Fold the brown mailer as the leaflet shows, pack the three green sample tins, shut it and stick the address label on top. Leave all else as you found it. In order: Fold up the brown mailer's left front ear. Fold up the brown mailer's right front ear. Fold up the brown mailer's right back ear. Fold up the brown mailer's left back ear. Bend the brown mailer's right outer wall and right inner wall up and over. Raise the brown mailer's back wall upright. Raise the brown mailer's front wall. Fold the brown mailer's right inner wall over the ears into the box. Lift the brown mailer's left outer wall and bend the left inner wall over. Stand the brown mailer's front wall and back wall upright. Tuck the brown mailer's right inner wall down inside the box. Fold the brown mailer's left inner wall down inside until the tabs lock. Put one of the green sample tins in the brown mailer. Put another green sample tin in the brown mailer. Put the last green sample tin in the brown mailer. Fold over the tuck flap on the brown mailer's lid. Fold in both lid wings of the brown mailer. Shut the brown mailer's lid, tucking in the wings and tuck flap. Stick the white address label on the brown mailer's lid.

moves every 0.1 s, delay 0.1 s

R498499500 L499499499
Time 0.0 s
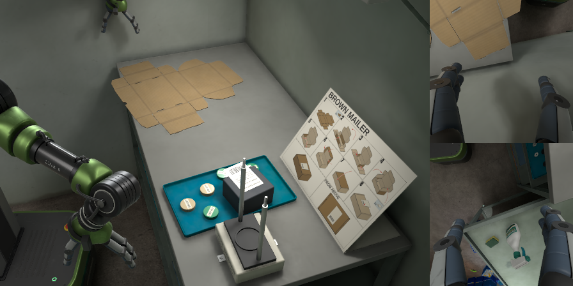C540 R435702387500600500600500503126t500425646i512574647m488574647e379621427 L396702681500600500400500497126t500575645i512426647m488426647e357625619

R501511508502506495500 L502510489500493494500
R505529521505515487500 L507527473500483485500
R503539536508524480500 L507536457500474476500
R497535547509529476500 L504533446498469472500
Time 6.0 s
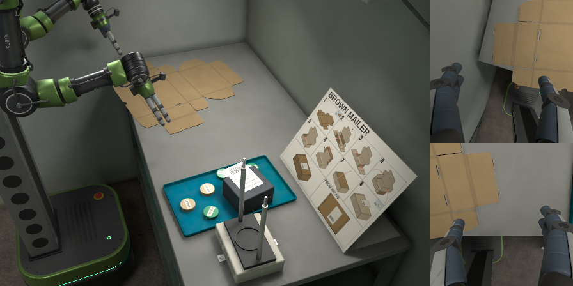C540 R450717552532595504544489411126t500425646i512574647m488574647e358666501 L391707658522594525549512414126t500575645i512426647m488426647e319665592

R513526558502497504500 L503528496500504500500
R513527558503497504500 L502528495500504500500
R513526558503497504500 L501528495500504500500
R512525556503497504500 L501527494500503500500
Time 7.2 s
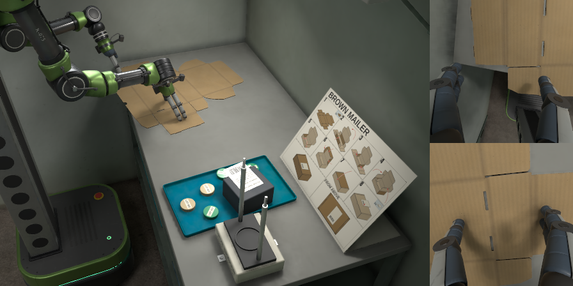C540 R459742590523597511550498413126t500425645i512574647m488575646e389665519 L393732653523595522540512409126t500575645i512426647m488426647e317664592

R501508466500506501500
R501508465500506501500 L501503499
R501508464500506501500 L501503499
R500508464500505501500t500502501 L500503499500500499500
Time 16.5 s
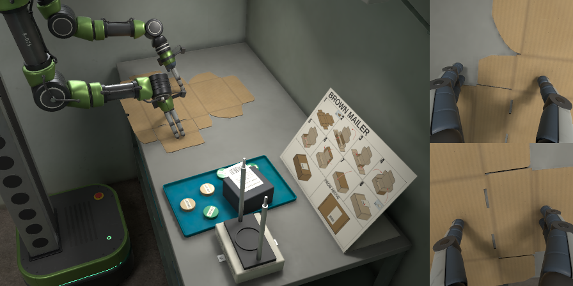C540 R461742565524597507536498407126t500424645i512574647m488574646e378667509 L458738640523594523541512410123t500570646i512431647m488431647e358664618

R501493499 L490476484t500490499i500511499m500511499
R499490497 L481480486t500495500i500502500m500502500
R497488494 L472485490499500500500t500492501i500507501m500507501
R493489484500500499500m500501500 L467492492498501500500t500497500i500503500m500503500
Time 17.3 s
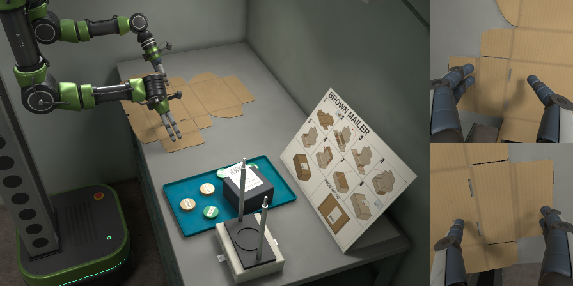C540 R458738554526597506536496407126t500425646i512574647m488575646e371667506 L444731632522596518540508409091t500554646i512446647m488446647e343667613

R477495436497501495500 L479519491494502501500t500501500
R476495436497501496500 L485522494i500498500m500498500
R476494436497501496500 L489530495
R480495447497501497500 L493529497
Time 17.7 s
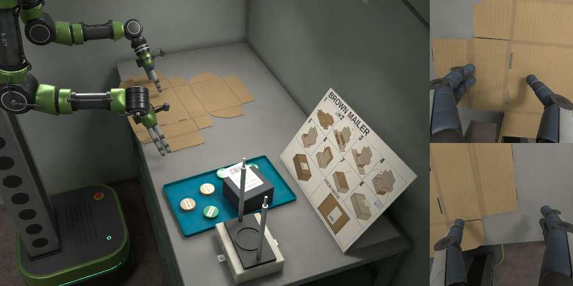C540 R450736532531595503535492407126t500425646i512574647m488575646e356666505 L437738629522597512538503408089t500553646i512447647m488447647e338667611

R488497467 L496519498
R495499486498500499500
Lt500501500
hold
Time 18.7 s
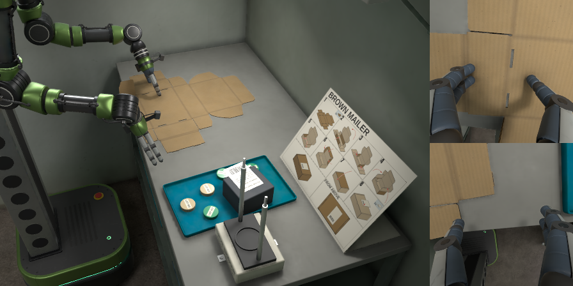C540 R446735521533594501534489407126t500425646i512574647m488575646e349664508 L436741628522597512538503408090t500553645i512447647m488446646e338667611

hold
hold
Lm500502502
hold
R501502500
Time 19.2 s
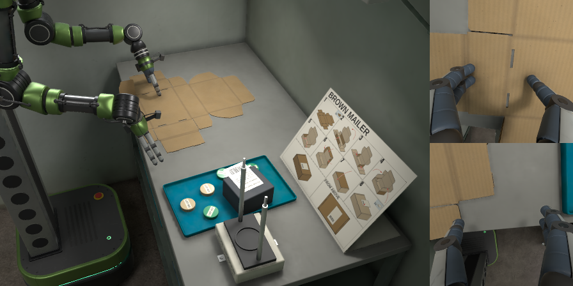C540 R446735521533594501534489407126t500425646i512574647m488575646e349664508 L436741628522597512538503408090t500554645i512447647m488447646e338667612

R505513500 L497512499t500503501
R508523501
R506521504
R502512507
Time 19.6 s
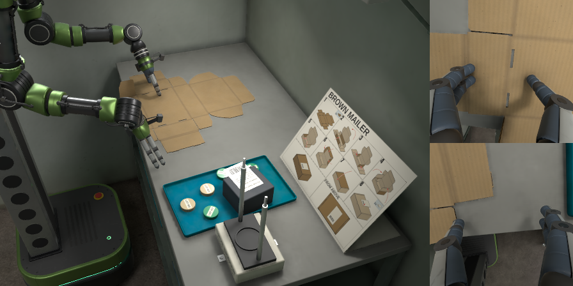C540 R448739521533594501534489407126t500425646i512574647m488575646e351665508 L436741628522597512538503408090t500554646i512447647m488447647e338667612

R499504508
R497500508 Lt500504500
R498499506
R499497505 Lt500504499
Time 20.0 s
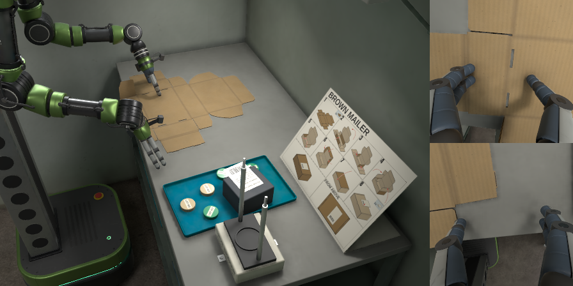C540 R448741523533594501534489407126t500428647i512574647m488575646e352665507 L436741628522597512538503408089t500553646i512447647m488447647e338667612

R499490504t500495497
R498481506t500493497
R497474509t500492496
R495471514t500491496 Lt500505500
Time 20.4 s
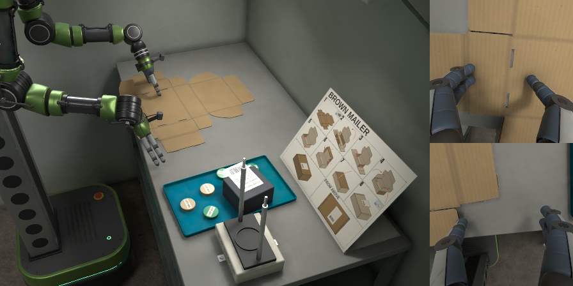C540 R447737524533594500534488407126t500430647i512574647m488575646e351665507 L436741628522597512538503408090t500553645i512447647m488447647e338667612

R491472521t500489495
R488475529t500488495
R484482539t500485494
R481490545t500487495
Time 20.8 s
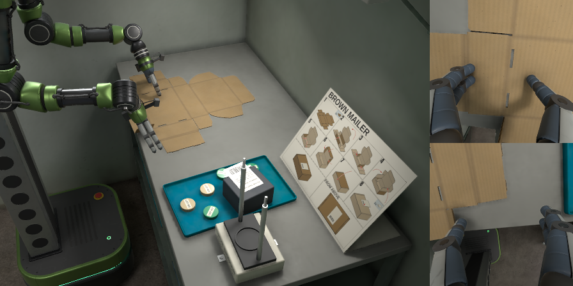C540 R444727530533594500534488407126t500425645i512574647m488575646e348664505 L436741628522597512538503408090t500553645i512447647m488447647e338667612

R480500547 Lt500505500m500502501
R481509545t500498499
R483520539t500501500
R487527533t500503501
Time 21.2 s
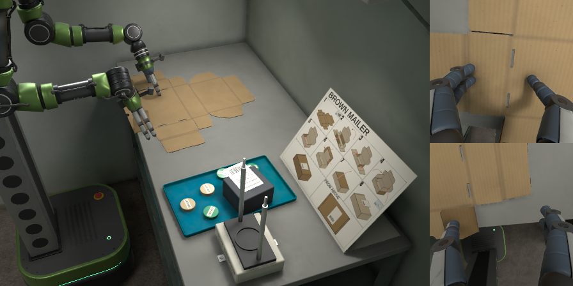C540 R438728546533594500534488407126t500418642i512574647m488575646e347663497 L436741628522597512538503408090t500554646i512447647m488447646e338667612

R491531523t500503501
R495527515t500503501
R500508509t500503502
R505488505t500503502
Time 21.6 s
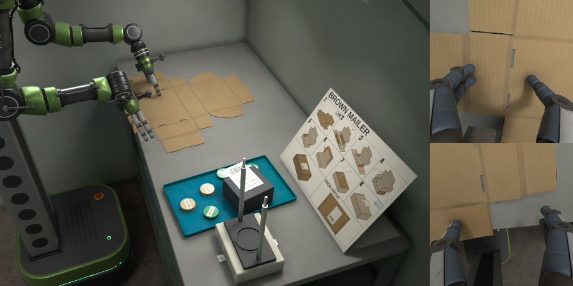C540 R434737553533594500534488407126t500422644i512574647m488575646e350663493 L436741628522597512538503408090t500554646i512447647m488447646e338667612

R513477504t500503502
R522476503t500503501
R532480502
R540485500
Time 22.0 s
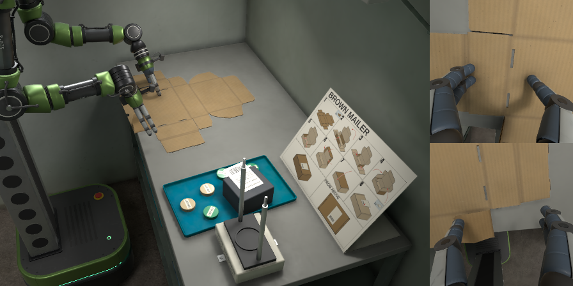C540 R439730555533594501534489407126t500425646i512574647m488575646e352664495 L436741628522597512538503408090t500554646i512447647m488447646e338667612

R543492496t500499500 Lm500501502
R544499491
R550505488
R557508486 Lt500505499
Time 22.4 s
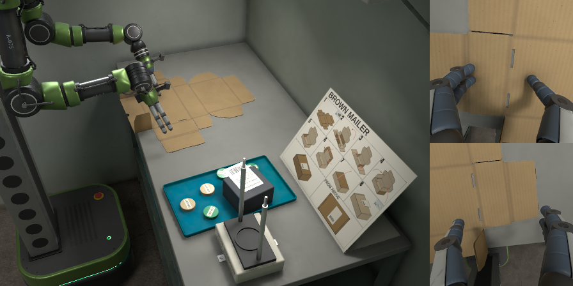C540 R454728553533594501534489407126t500425646i512574647m488575646e361666502 L436741628522597512538503408090t500554646i512447647m488447647e338667612

R564510486 Lm500500501
R566510485
R567510485499499500500
R566510485 Lt500504500
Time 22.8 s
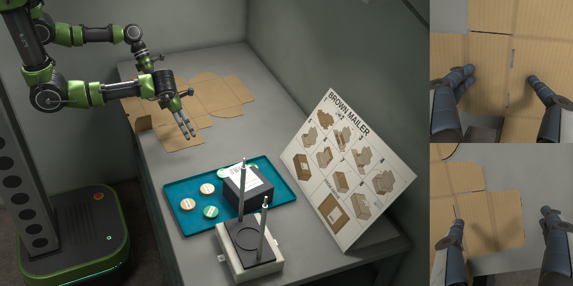C540 R475731548533594501534489407126t500424646i512574647m488575646e378667508 L436741628521597512538503408091t500555645i512447647m488447646e338667612

R566510486
R562510486 Lt500503500
R544506490
R523503495500499499500
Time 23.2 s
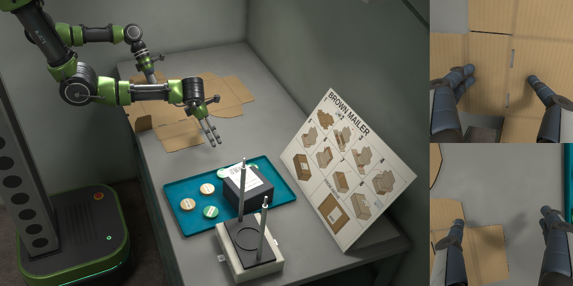C540 R497735543533595501535488407126t500425646i512574647m488575646e400663512 L436741628521597512538503408091t500555645i512447647m488447646e338667612

Lt500503501
hold
hold
Lm500501502
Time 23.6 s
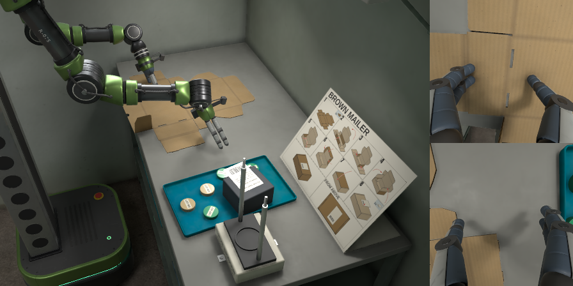C540 R501735542533594501536488407126t500425646i512574647m488575646e406662512 L436741628522597512538503408091t500555646i512447647m488446646e338667612

hold
Lm500502502
R499501501
Lt500502500m500501501
Lt500497500i500503500m500503500
Lt500493500i500506500m500506500
Lt500492500
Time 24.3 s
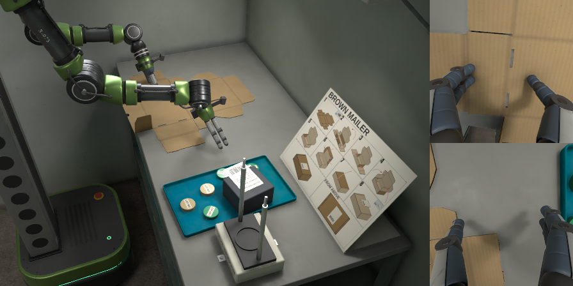C540 R500735542533594501536488407126t500425646i512574647m488575646e405662512 L436741628522597512538503408090t500554646i512448647m488446646e338667612

Lt500494500i500502500m500506501
Lt500496500i500499500m500505501
R499505502 Lt500498501i500497500m500505502
R498516503 Lm500504502
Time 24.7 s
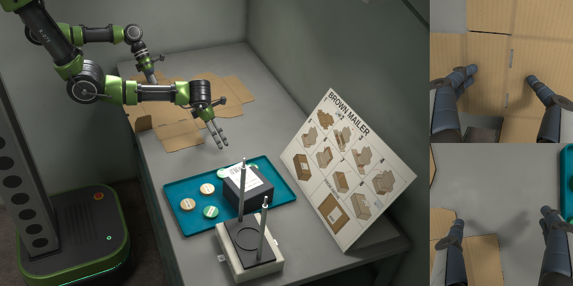C540 R501736542533594501536488407126t500425646i512574647m488575646e405662512 L436742628522597511538502408088t500553645i512452647m488445645e338667612

R498519505 Lt500499501i500497500
R497514507
R497506508
R496501508 Lt500499501m500503502
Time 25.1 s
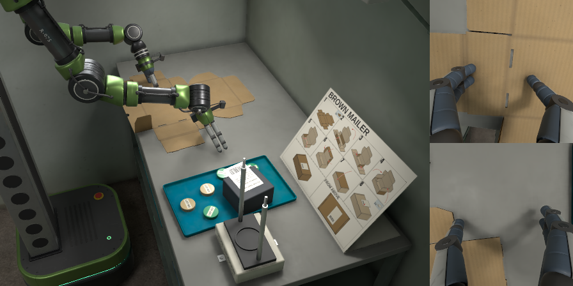C540 R500741544533594501536488407126t500425646i512574647m488575646e406661513 L436742628522597511538502408090t500554645i512449647m488445645e338667612

R497499507
R497498505 Li500499500
R498493505t500496498 Lm500502501
R498485505t500495497
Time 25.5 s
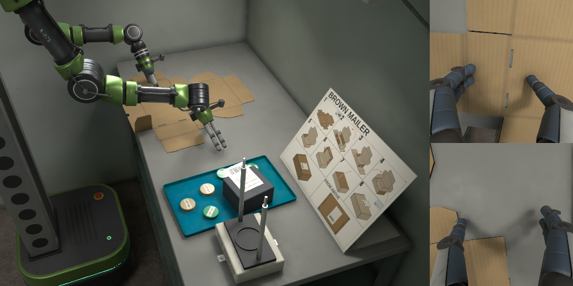C540 R499740545533594501536488407126t500429648i512574647m488575646e406661513 L436742628522597511538502408090t500553645i512448647m488445646e338667612

R497477507t500494496
R495472511t500492496
R492471517t500491496
R489472525t500489496
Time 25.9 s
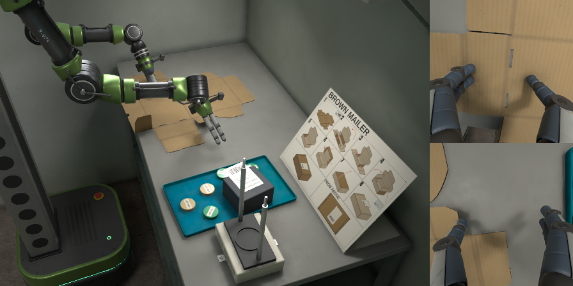C540 R498733547534594501536488407126t500431647i512574647m488575646e403662513 L436742628522597511538502408090t500553645i512448647m488445645e338667612

R484478534t500488495
R481486542500500501500t500488495 Lt500501500
R481494546
R480504547t500497499
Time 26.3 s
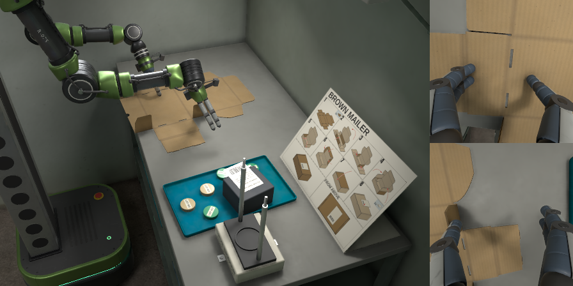C540 R493726558533594501536488407126t500420643i512574647m488575646e400663515 L436742628522597511538502408090t500554645i512448647m488445645e338667612

R481515543t500499500
R484524536t500501501
R488529527t500502501
R492530518t500503501
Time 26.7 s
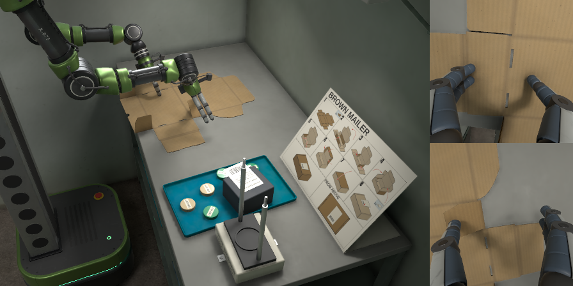C540 R487731572533594500536488407126t500420643i512574647m488575646e399663519 L436742628522597511539502408090t500554645i512448647m488445645e338667612

R494518510t500503501
R495498504t500503501
R492482498t500503501
R488477492t500502501
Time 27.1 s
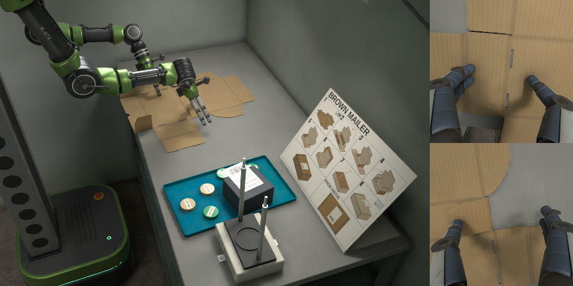C540 R485735576533594501536488407126t500423645i512574647m488575646e399663520 L436742628522597511539502408090t500554645i512448647m488445645e338667612

R482479485t500502501
R476482477
R474487472
R478493470
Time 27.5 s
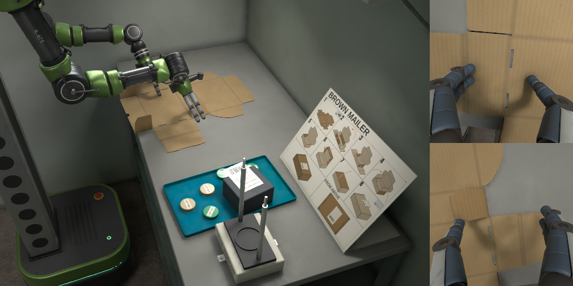C540 R479728570533594501536489407126t500425646i512574647m488575646e391665516 L436742628522597511539502408090t500554645i512448647m488445645e338667612

R485499468499502501500t500499500
R492503465499506502500
R498506459498510503500
R501507450497515505500
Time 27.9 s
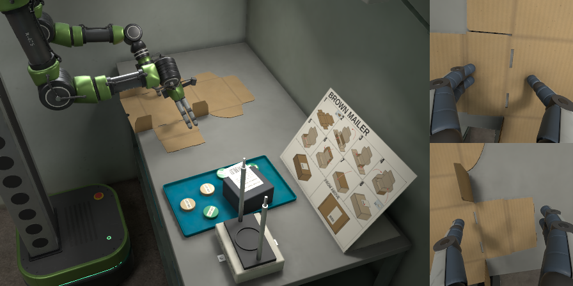C540 R474728558532595500532489406126t500425645i512574647m488575646e383667511 L436742628522597511539502408090t500554645i512448647m488445645e338667612

R503508443497517506500
R503508440497519507500
R503508439496520507500
R503508439496520507500
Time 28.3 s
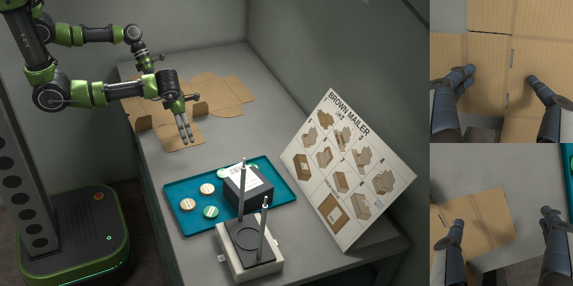C540 R475730539524597491514488402126t500424646i512574647m488575646e380667509 L436742628522597511539502408090t500554645i512448647m488445645e338667612

R504508439496520507500
R504508440496520507500
R503506451497516505500
R502503471498510503500
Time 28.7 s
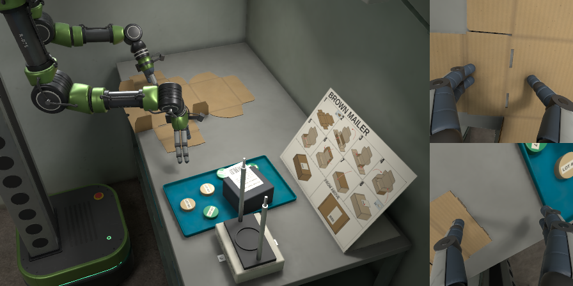C540 R475733518513598483492484402126t500424646i512574647m488575646e381667507 L436742628522597511539502408090t500554645i512448647m488445645e338667612

hold
hold
hold
R500500501
R500502501
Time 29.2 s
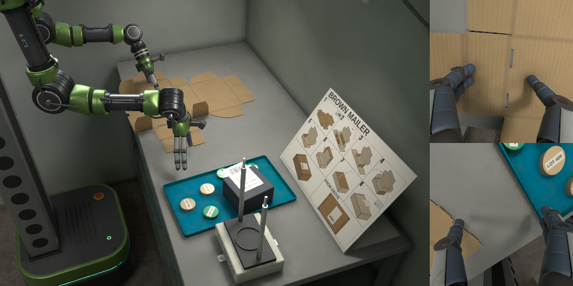C540 R476734512510598481486483403126t500424646i512574647m488575646e382667507 L436742628522597511539502408090t500554645i512448647m488445645e338667612

R500512503
R500521506
R499519509
R497510510
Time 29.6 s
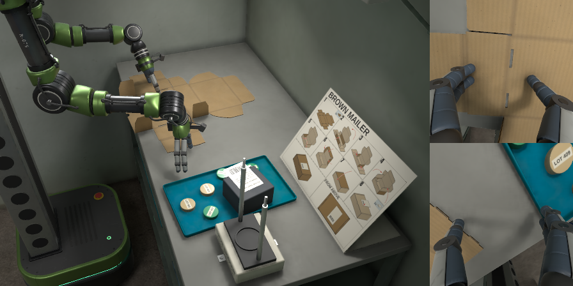C540 R476738513510598481486483403126t500424646i512574647m488575646e383667507 L436742628522597511539502408090t500554645i512448647m488445645e338667612

R496503510
R496500509500499500500
R497498507
R497496505
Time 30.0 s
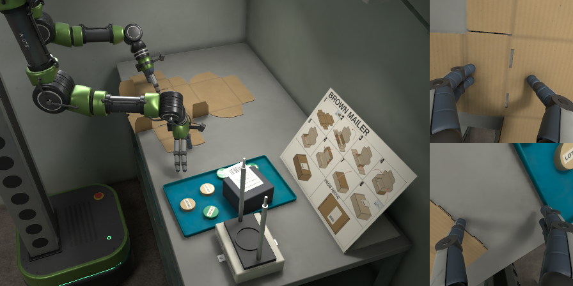C540 R475739516510598481486483403126t500428647i512574647m488575646e382667507 L436742628522597511538502408090t500553645i512448647m488445645e338667612

R497492504502498499500t500495498
R497487504505497499500t500494497
R497484506508496499500t500493496
R496484508511496499500t500491496
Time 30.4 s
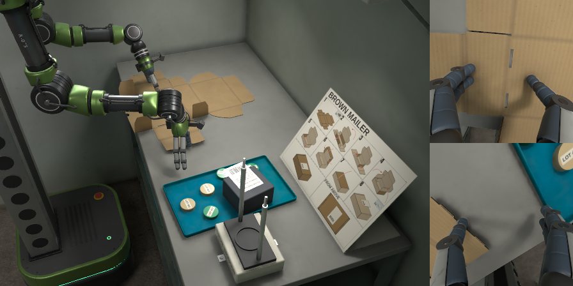C540 R475736517512598484487485402126t500430648i512574647m488575646e381667507 L436742628522597511538502408090t500553645i512448647m488445645e338667612

R495487512517495499500t500489495
R493492516522494499500t500488495
R492498521525493499500t500486494
R491504524523493499500t500485494 L497511500
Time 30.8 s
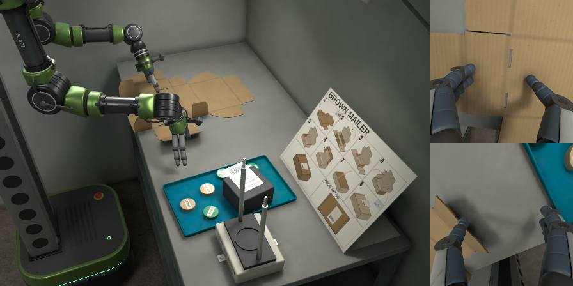C540 R474732520514599504491506401125t500432648i512574647m488575646e379667507 L436742628522597511538502408089t500552645i512448647m488443645e338667612

R490510524t500485493
R491514522501497500500t500488495
R494511517489500500500t500502501
R494511514481501501500t500507504
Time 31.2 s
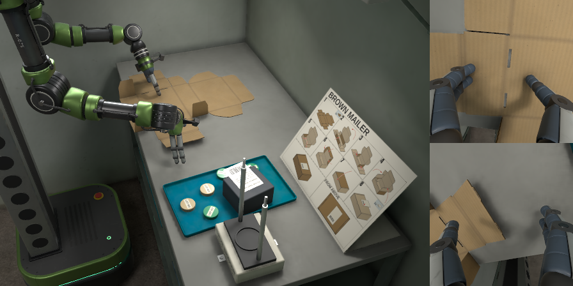C540 R471735528514597519496519402126t500416641i512574647m488575646e379667507 L436742628522597511539502408089t500551645i512448647m488443645e338667612

R494511513478502502500t500509504
R495510512480502501500
R496502511490500499500
R498492510502498498500
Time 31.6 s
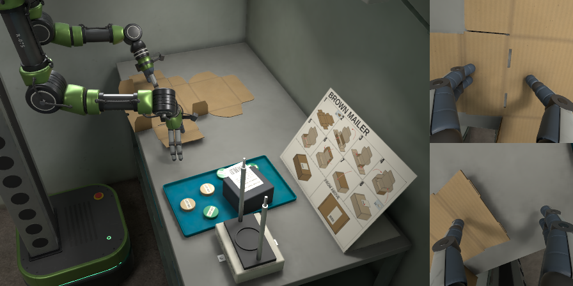C540 R469738532513599495494496400126t500425645i512574647m488575646e377667507 L436742628522597511538502408089t500551645i512448647m488442645e338667612

R498484512512495498500
R497481515518493498500
R495481522518491498500
R494482527515491498500
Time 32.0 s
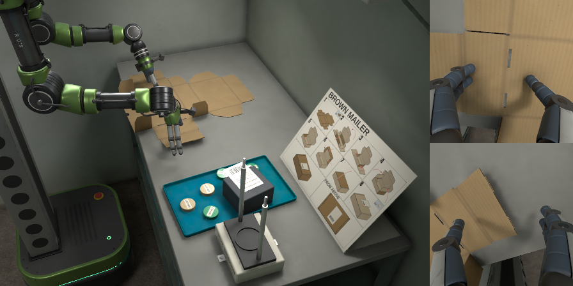C540 R468733536515598509500509400126t500425645i512574647m488575646e375667507 L436742628522597511538502408089t500551645i512448647m488442645e338667612

R492485533510491499500
R490487537505491498500
R489491540500491498500
R487496540495493497500
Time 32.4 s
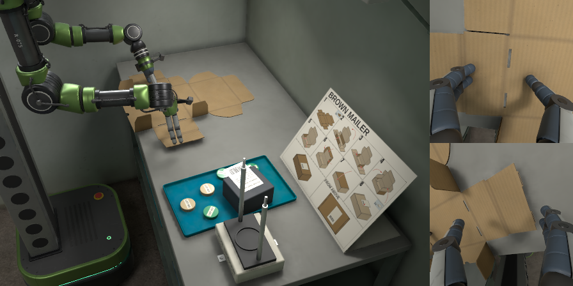C540 R465728548516596521511519402126t500425645i512574647m488575646e374667507 L436742628522597511538502408089t500551645i512448647m488442645e338667612

R487501539491495497500
R487505537488496496500
R489508532488497496500
R491510526490497497500
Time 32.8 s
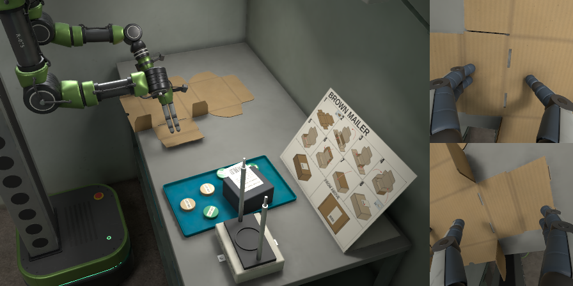C540 R461728561519598511518508402126t500425645i512574647m488575646e373667507 L436742628522597511538502408089t500551645i512448647m488442645e338667612

R494508516494498498500
R498503508497499499500
R502490499497498499500
R505476494496497498500
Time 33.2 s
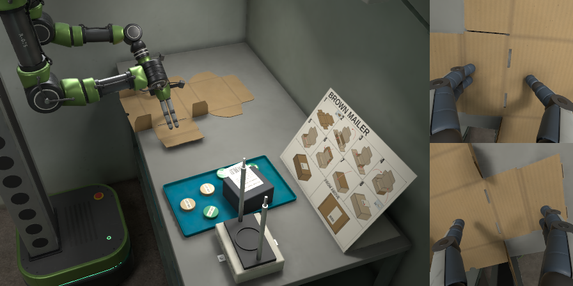C540 R459730566521598504520500402126t500425645i512574647m488575646e374667508 L436742628522597511538502408089t500551645i512448647m488442645e338667612

R508464491495495497500
R509456491494493496500
R509452492493492495500
R508453493493493495500
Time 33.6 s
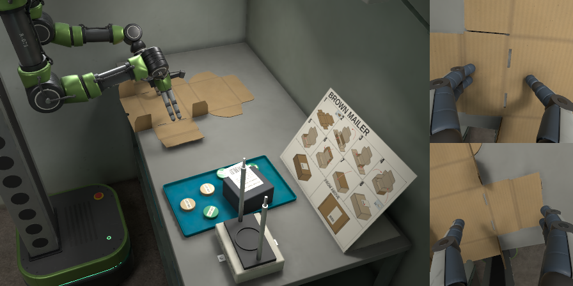C540 R461718563525597500526493404126t500425645i512574647m488575646e375667508 L436742628522597511538502408089t500551645i512448647m488442645e338667612

R506467495495495497500
hold
hold
R501499500
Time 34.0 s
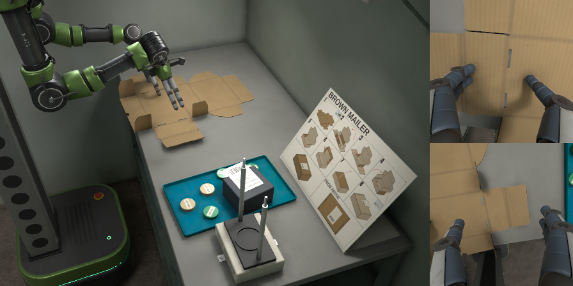C540 R463708561528596496531487406126t500425645i512574647m488575646e377667509 L436742628522597511538502408089t500551645i512448647m488442645e338667612

hold
hold
hold
R497492512497498499500t500505500i500496500m500495500
R493484524495497498500t500512500i500488500m500487500
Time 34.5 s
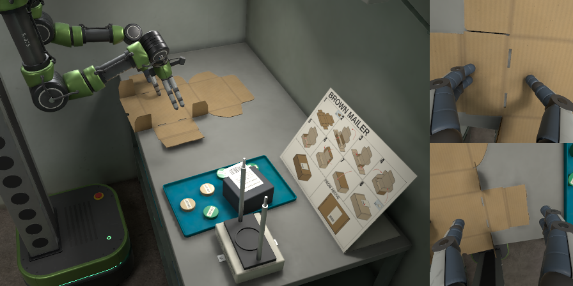C540 R463707561528596496531487406126t500425645i512574647m488574646e377667509 L436742628522597511538502408089t500551645i512448647m488442645e338667612

R489484536494497497500t500512500
R487491543496498498500t500511500i500489500m500489500
R487501548t500511500i500489500m500489500
R488508549500499501500t500511500i500489500m500488500
